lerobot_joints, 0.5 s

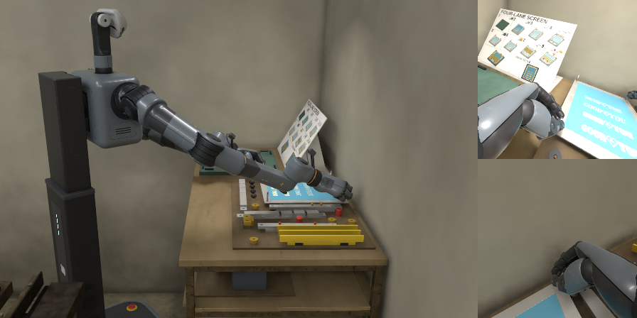R joints 22 65 -42 62 5 -22 148, 676 -616 940, 74 18 -64, 24 -97 0, 0, tips 16 45 122, 25 61 124, 6 58 124, -13 40 63. L joints 45 4 -67 69 0 -34 116, 590 -254 938, 5 -76 -64, -100 -7 0, 0, tips 16 -39 123, 24 -55 124, 6 -52 125, -13 -40 59. Torso joints 732. Base. Camera -622 -1659 1597, 58 75 -31, 79 -61 1
{"right_j1.pos": 21.9, "right_j2.pos": 65.1, "right_j3.pos": -42.0, "right_j4.pos": 61.5, "right_j5.pos": 5.3, "right_j6.pos": -22.0, "right_j7.pos": 148.1, "right_grip.pos": 0, "right_thumb_x.pos": 16.2, "right_thumb_y.pos": 45.0, "right_thumb_z.pos": 121.7, "right_index_x.pos": 24.8, "right_index_y.pos": 60.8, "right_index_z.pos": 123.8, "right_middle_x.pos": 5.6, "right_middle_y.pos": 58.3, "right_middle_z.pos": 124.4, "right_ring_x.pos": -13.2, "right_ring_y.pos": 40.3, "right_ring_z.pos": 63.5, "left_j1.pos": 45.1, "left_j2.pos": 4.4, "left_j3.pos": -67.3, "left_j4.pos": 69.2, "left_j5.pos": -0.4, "left_j6.pos": -34.2, "left_j7.pos": 115.8, "left_grip.pos": 0, "left_thumb_x.pos": 15.9, "left_thumb_y.pos": -39.0, "left_thumb_z.pos": 122.9, "left_index_x.pos": 24.2, "left_index_y.pos": -54.7, "left_index_z.pos": 124.0, "left_middle_x.pos": 5.6, "left_middle_y.pos": -52.1, "left_middle_z.pos": 125.1, "left_ring_x.pos": -13.3, "left_ring_y.pos": -40.3, "left_ring_z.pos": 58.8, "t1.pos": 732.0, "forward.pos": 0.0, "left.pos": 0.0, "turn_left.pos": 0.0}

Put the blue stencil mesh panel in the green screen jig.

{"right_j1.pos": 22.6, "right_j2.pos": 64.8, "right_j3.pos": -42.3, "right_j4.pos": 60.9, "right_j5.pos": 5.7, "right_j6.pos": -21.9, "right_j7.pos": 147.6, "right_grip.pos": 7, "right_thumb_x.pos": 16.3, "right_thumb_y.pos": 41.1, "right_thumb_z.pos": 122.0, "right_index_x.pos": 24.9, "right_index_y.pos": 64.5, "right_index_z.pos": 124.2, "right_middle_x.pos": 5.6, "right_middle_y.pos": 62.1, "right_middle_z.pos": 124.4, "right_ring_x.pos": -13.2, "right_ring_y.pos": 40.3, "right_ring_z.pos": 64.9, "left_j1.pos": 45.4, "left_j2.pos": 3.7, "left_j3.pos": -67.2, "left_j4.pos": 68.4, "left_j5.pos": -0.2, "left_j6.pos": -34.2, "left_j7.pos": 115.8, "left_grip.pos": 11, "left_thumb_x.pos": 15.5, "left_thumb_y.pos": -31.7, "left_thumb_z.pos": 123.3, "left_index_x.pos": 25.4, "left_index_y.pos": -62.6, "left_index_z.pos": 124.5, "left_middle_x.pos": 5.6, "left_middle_y.pos": -60.9, "left_middle_z.pos": 125.2, "left_ring_x.pos": -13.3, "left_ring_y.pos": -40.3, "left_ring_z.pos": 60.8, "t1.pos": 732.0, "forward.pos": 0.0, "left.pos": 0.0, "turn_left.pos": 0.0}
